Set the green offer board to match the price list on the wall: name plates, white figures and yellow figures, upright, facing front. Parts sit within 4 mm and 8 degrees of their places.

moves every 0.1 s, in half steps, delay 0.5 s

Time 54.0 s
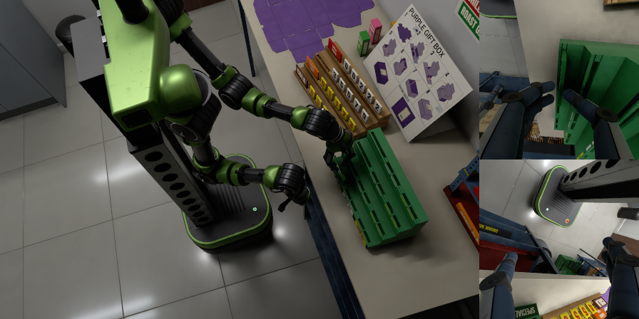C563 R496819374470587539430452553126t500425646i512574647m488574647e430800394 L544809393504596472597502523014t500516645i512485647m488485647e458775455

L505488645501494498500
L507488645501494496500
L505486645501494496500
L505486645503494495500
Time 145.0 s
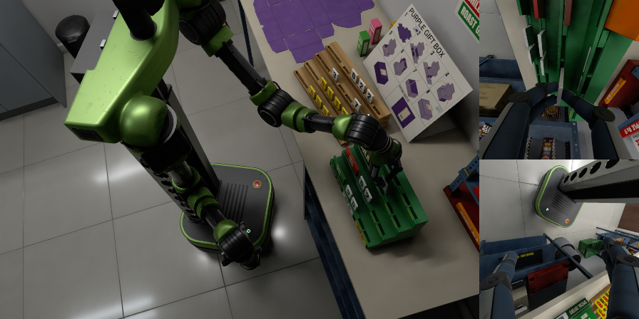C563 R461819327493587549464452580126t500425646i512574647m488574647e412800377 L573785365507593465598501521001t500510645i512493647m488492646e493771431

hold
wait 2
L498510500500494502500
L498520500501490506500
L497524503
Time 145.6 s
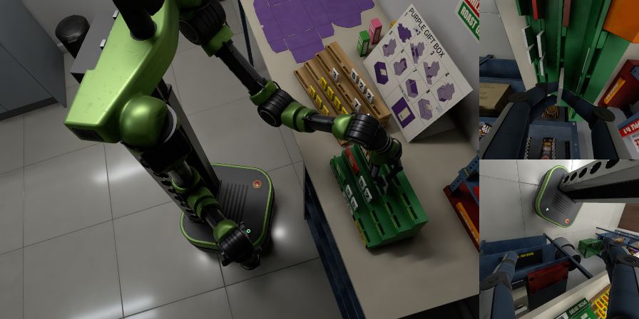C563 R461819327493587549464452580126t500425646i512574647m488574647e412800376 L573785365507593464598501521001t500510645i512493647m488492646e493771432

L496518507502494501500
L496514507504498501500
L497510503506500501500
L499514496511500501500
L500516492515500501500
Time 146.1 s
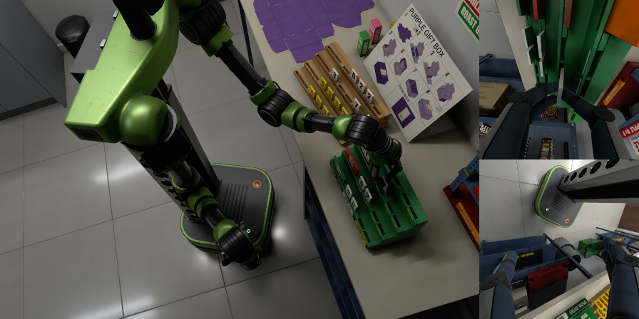C563 R461819327493587549464452580126t500425646i512574647m488574647e412800376 L573787365507593465597502524001t500510645i512493647m488492646e493771432

L501514494513500501500
L499508496508500500500
L498500500
hold
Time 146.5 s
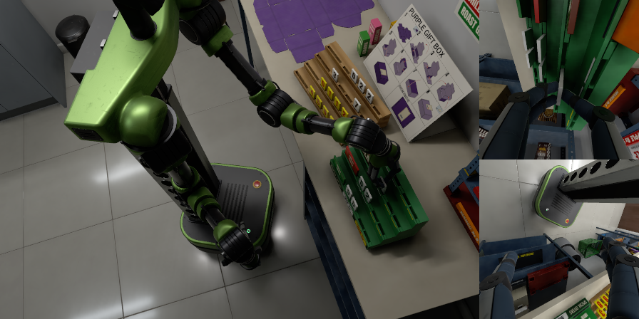C563 R461819327493587549464452580126t500425646i512574647m488574647e412800376 L573790366506594467597503526001t500510645i512493647m488492646e492771431

hold
hold
Lt500494498i500506498m500505498
L497498503t500501500i500501500m500501500
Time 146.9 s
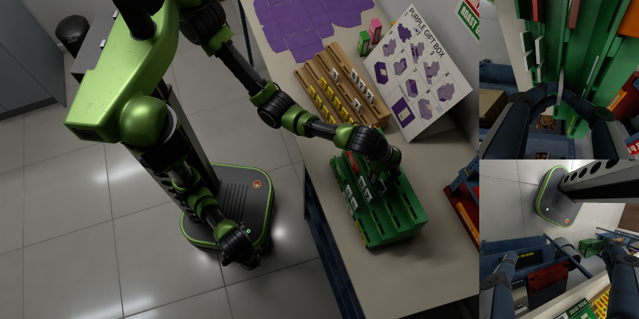C563 R461819327493587549464452580126t500425646i512574647m488574647e412800376 L573792364506596474597501526001t500510645i512493647m488492646e493769429

L497496503t500501500i500499500m500498500
L497490503t500502500i500497500m500497500
L497472503t500503500i500496500m500496500
L497454505t500499500i500500499m500501500
L493446520t500505500i500493500m500495500
L483448541t500504500i500494500
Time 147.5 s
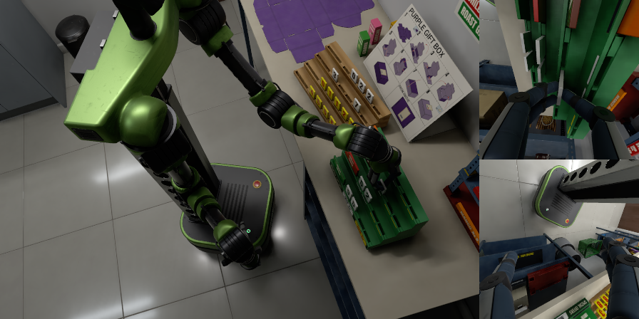C563 R461819327493587549464452580126t500425646i512574647m488574647e412800376 L573792364506596474596501526003t500512645i512492647m488491647e493769429

L473456575500498500500i500494500m500495500
L463462602t500502500
L456466622501496498500
L454470633501496498500
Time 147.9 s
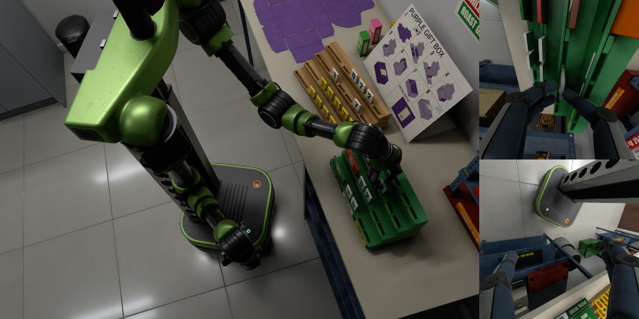C563 R461819327493587549464452580126t500425646i512574647m488574647e412800376 L573787364506596474597501526007t500513645i512489647m488489647e493768428

L455476637501494496500
L462482639
L469492642501494498500
L480498645501494498500
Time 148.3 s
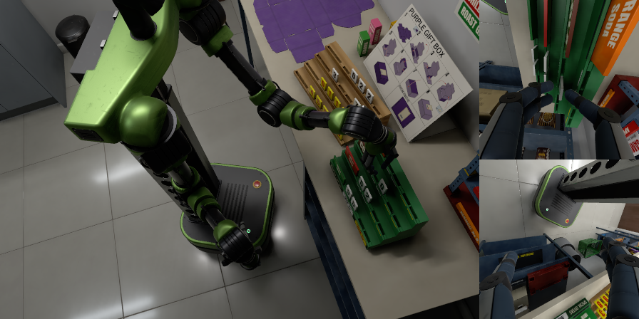C563 R461819327493587549464452580126t500425646i512574647m488574647e412800377 L569781374507596474596501527017t500517645i512483647m488484647e492771432

L488508645501494496500
L499514645501494496500
L506522643503494495500
L516526640
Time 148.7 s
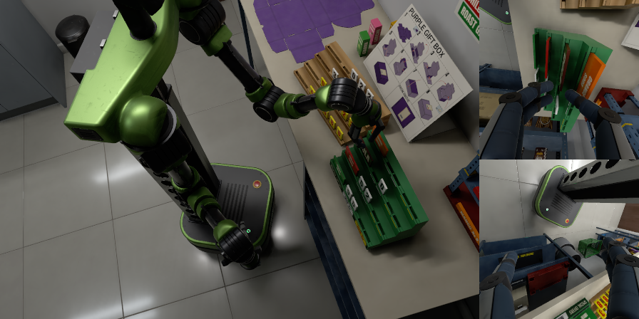C563 R461819327493587549464452580126t500425646i512574647m488574647e412800376 L562776399510596474595498530018t500518645i512483647m488483647e488780443

L524532638503496497500
L528536637501496498500
L531540634501494496500
L533540632
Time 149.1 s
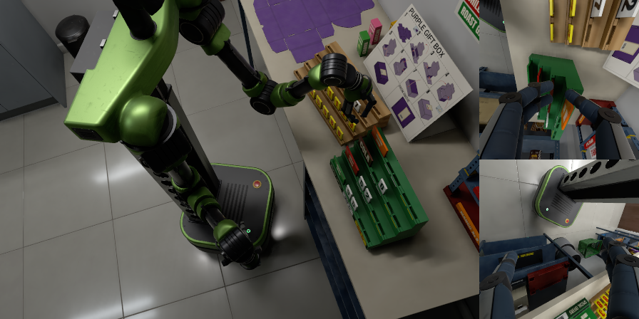C563 R461819327493587549464452580126t500425646i512574647m488574647e412800376 L561778423513596475594496533018t500518645i512483647m488483647e484787455

L531542624501496496500
L528540613
L520538588501498498500
L513532563
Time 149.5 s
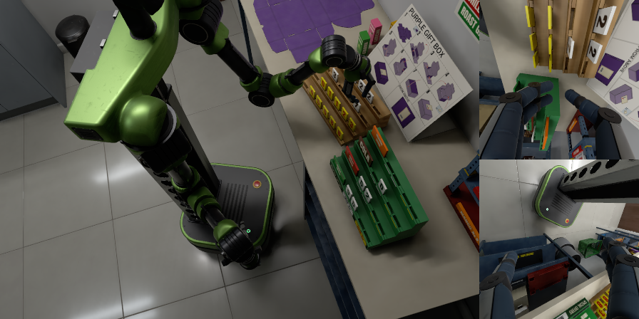C563 R461819327493587549464452580126t500425646i512574647m488574647e412800376 L566783446515596476593494535018t500518645i512483647m488483647e481791466

L506520533
L501510514
hold
hold
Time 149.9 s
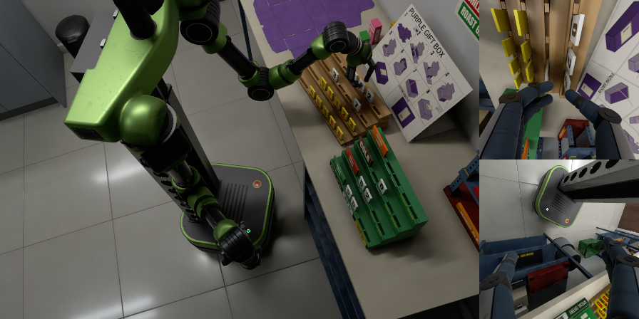C563 R461819328493587549464452580126t500425646i512574647m488574647e412800376 L572790467517596477593492537018t500518645i512483647m488483647e479792474

L498498500
hold
hold
hold
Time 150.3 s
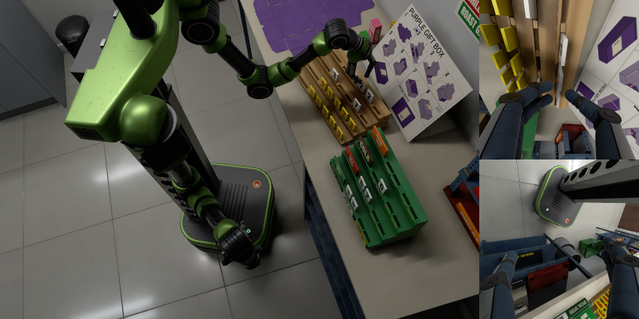C563 R461819328493587549464452580126t500425646i512574647m488574647e412800376 L573794473517596477592492538018t500518645i512483647m488483647e478793477

L498498499
hold
hold
L498516500
L500532500
L500544500
L500542500
L498528500
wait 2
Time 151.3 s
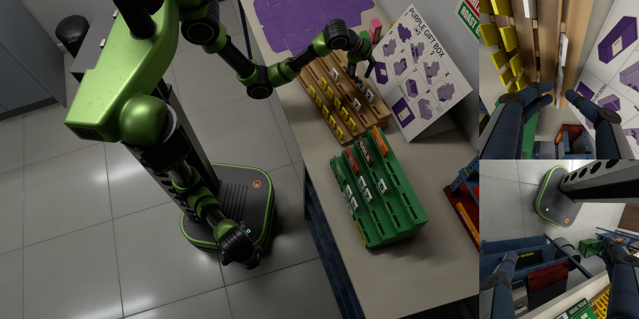C563 R461819327493587549464452580126t500425646i512574647m488574647e412800376 L573795472518596477592492538018t500518645i512483647m488483647e477793477

L498500500t500496500i500505500m500504500
Li500506500m500505500
L498500500t500496500m500505500
Lt500496500i500506500m500505500
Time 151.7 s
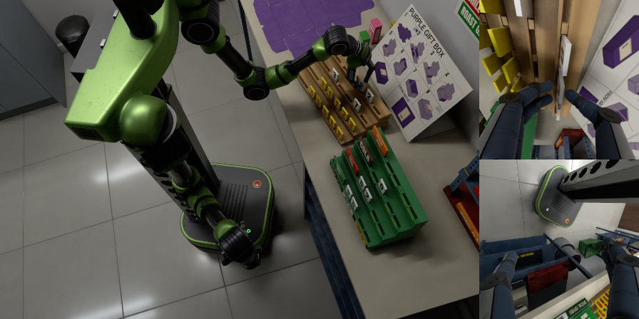C563 R461819327493587549464452580126t500425646i512574647m488574647e412800376 L574801472517596477592492538018t500518645i512483647m488483647e474794477

Lt500496500i500506500m500505500
Lt500496500i500506500m500505500
Lt500501500i500503499m500506499
Lt500497499i500503499m500503499
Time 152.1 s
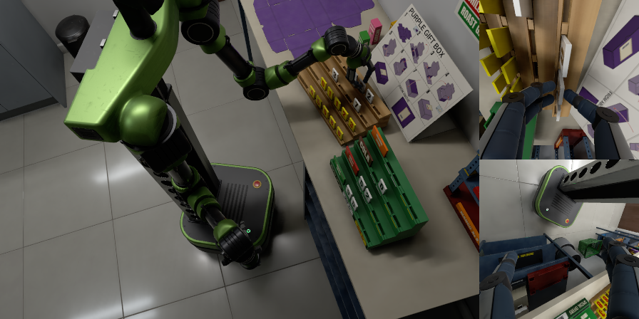C563 R461819327493587549464452580126t500425646i512574647m488574647e412800376 L574802472518596477592492538011t500515645i512487647m488487647e474794477

Lt500491496i500507497m500505497
Lt500485493i500510495m500508496
Li500511494m500509495
Lm500510496
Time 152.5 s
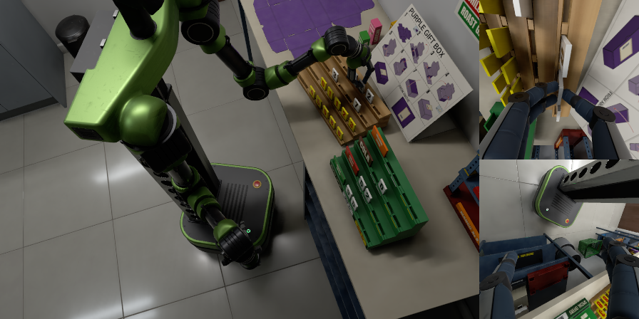C563 R461819327493587549464452580126t500425646i512574647m488574647e412800376 L574802472518596477592492538004t500512646i512492648m488491647e474794477

hold
hold
L498494500
L498476500
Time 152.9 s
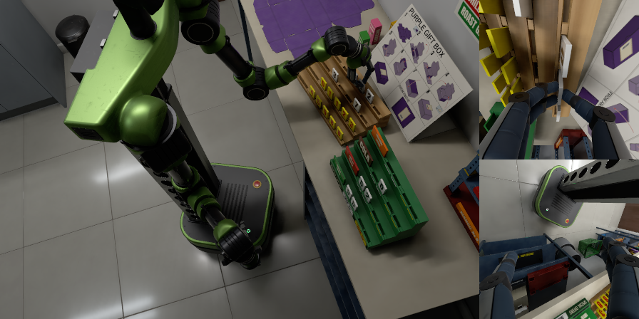C563 R461819327493587549464452580126t500425646i512574647m488574647e412800376 L574802472518596477592492538001t500510645i512492647m488492646e474794477

L498450499
L495416489
L492392475498502500500
L485388446
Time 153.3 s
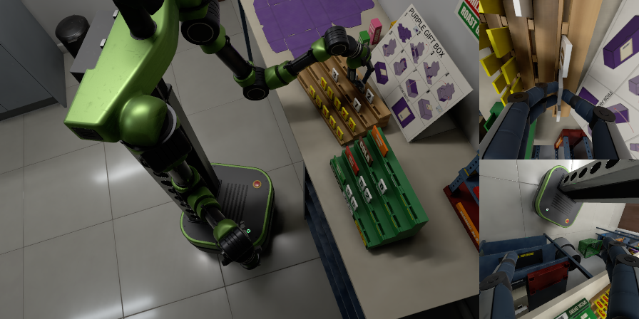C563 R461819327493587549464452580126t500425646i512574647m488574647e412800376 L574802472518596477592492538001t500510645i512492646m488492646e474794477

L479400417497504503500
L475424389497506503500
L475444372497506503500
L473466365495506503500
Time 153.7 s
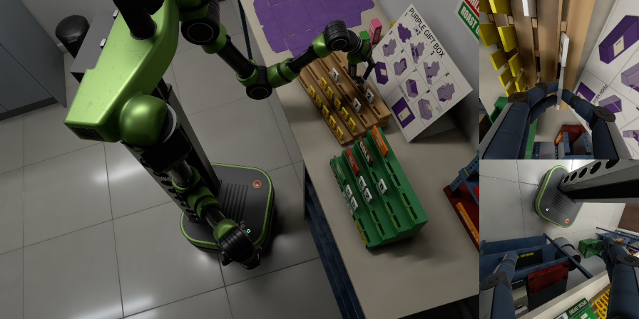C563 R461819328493587549464452580126t500425646i512574647m488574647e412800376 L574795472518596477592492538001t500510644i512492646m488492647e477793477

L474478360495506503500
L473488358495508503500
L475492358495508503500
L480494359495508503500
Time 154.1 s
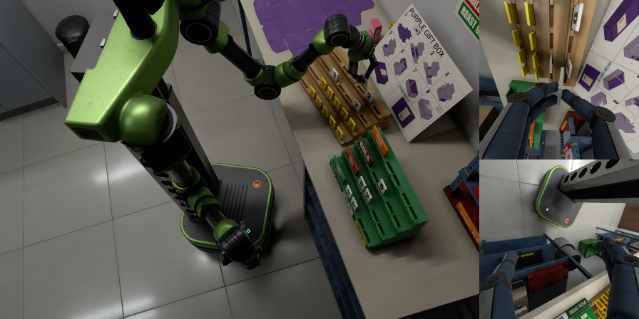C563 R461819328493587549464452580126t500425646i512574647m488574647e412800376 L570778458516596475593493536001t500510644i512492646m488492647e486789472

L483492358492508502500
L490488358492508502500
L496486359494508501500
L509480360495506503500
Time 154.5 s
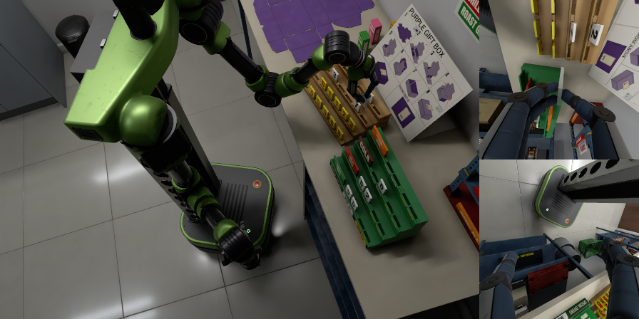C563 R461819327493587549464452580126t500425646i512574647m488574647e412800376 L566774434514595473595496532001t500510644i512492646m488492647e488787462

L520480363495506503500
L530492373
L534510387496504501500t500488495i500511496m500511495
L530542412496504501500
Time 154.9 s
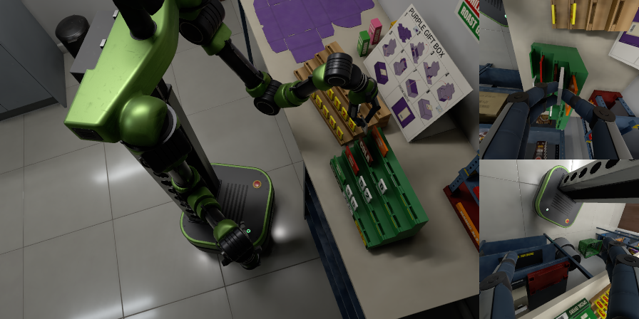C563 R461819327493587549464452580126t500425646i512574647m488574647e412800376 L563773410511594469596499528001t500510644i512492646m488492647e488784452

L522568441
L513578470
L505568488
L500542498
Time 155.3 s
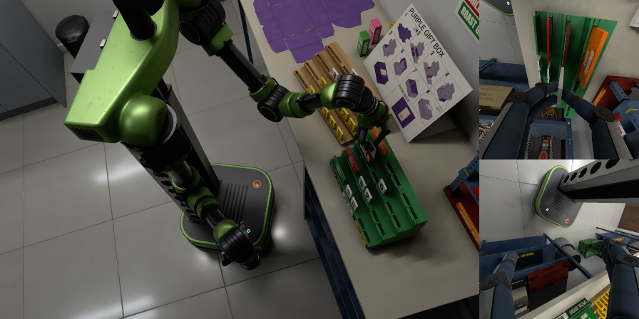C563 R461819327493587549464452580126t500425646i512574647m488574647e412800376 L566771387507594467597501525001t500510644i512492646m488492647e492776440

hold
L499504502
hold
hold
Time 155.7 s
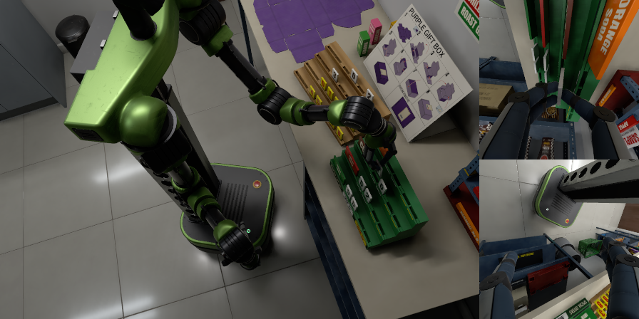C563 R461819327493587549464452580126t500425646i512574647m488574647e412800376 L570781376506594466597502523001t500510644i512492647m488492646e492774436

hold
hold
hold
L499498504
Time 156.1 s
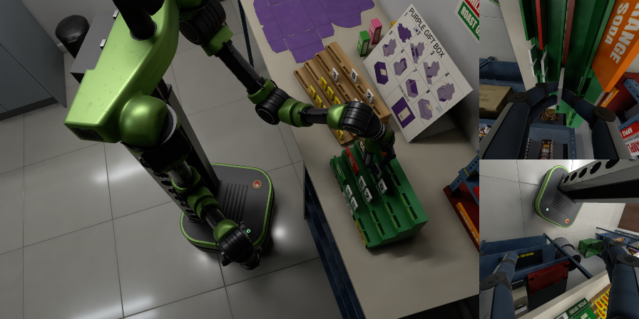C563 R461819327493587549464452580126t500425646i512574647m488574647e412800377 L570785376507594465597502523001t500510644i512492647m488492646e490776437

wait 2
L497502505499502502500
L497508505497502505500
L497514505
L499516504
L498516507
L496512509
L496510507502500500500
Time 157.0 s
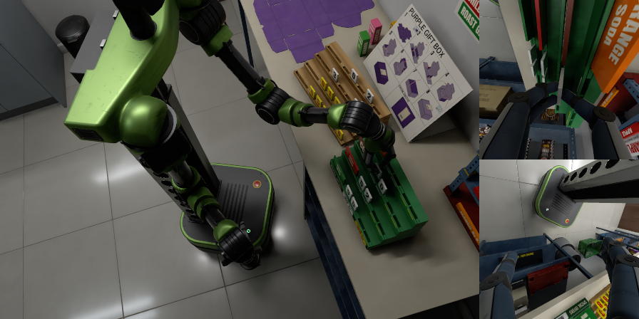C563 R461819327493587549464452580126t500425646i512574647m488574647e412800376 L570785376506593465597503523001t500510644i512492647m488492646e491776437

L499508502506500501500
L499514496513500501500
L500518490517500502500
hold
